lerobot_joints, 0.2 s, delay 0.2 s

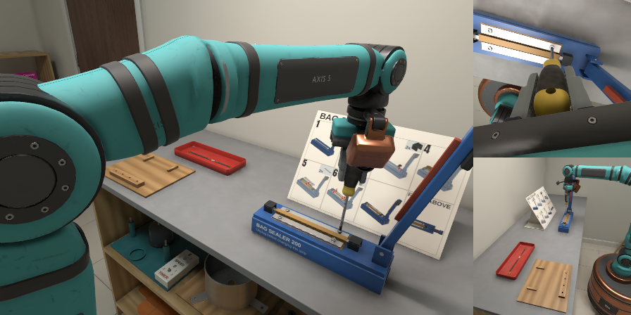R joints 32 0 91 0 88 136, 569 -321 221, 1 0 -100, 19 -98 0, 33. Base. Camera -42 -281 518, 85 32 -42, 36 -93 2
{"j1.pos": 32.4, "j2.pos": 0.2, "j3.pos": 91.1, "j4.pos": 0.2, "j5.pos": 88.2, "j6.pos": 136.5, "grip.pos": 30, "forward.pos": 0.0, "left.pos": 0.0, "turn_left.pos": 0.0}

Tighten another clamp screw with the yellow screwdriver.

{"j1.pos": 32.3, "j2.pos": 0.3, "j3.pos": 90.6, "j4.pos": 0.0, "j5.pos": 88.7, "j6.pos": 162.2, "grip.pos": 21, "forward.pos": 0.0, "left.pos": 0.0, "turn_left.pos": 0.0}
